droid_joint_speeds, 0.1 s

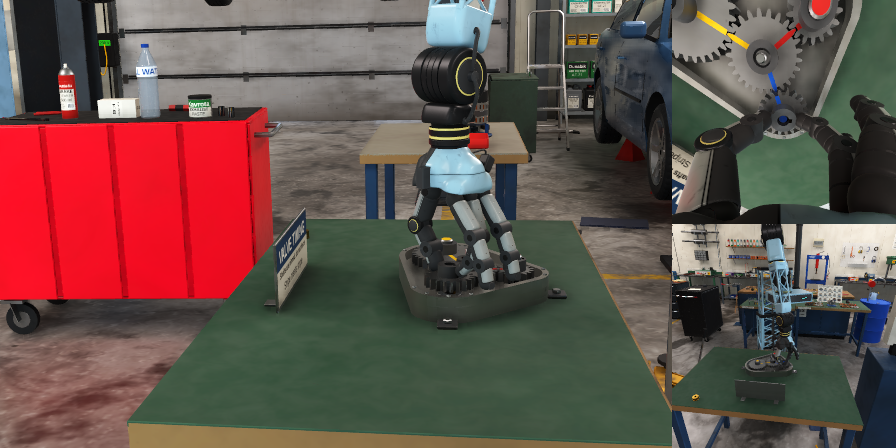R joints 36 52 13 118 138 -15 86, 556 -229 80, 0 1 -100, -28 96 1, 28, tips 0 -27 175, 30 95 176, 0 24 178, -30 95 176. Torso joints 740. Camera 1228 838 446, -40 -88 -24, -91 42 -3

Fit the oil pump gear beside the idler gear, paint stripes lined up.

[-0.04, 0.07, -0.04, -0.04, -0.02, 0.04, 0.03, 0.91, 0.000, 0.000, 0.000, 0.000, 0.000, 0.000, 0.000, 0.000, 0.000, 0.000, 0.000, 0.000, 0.000]
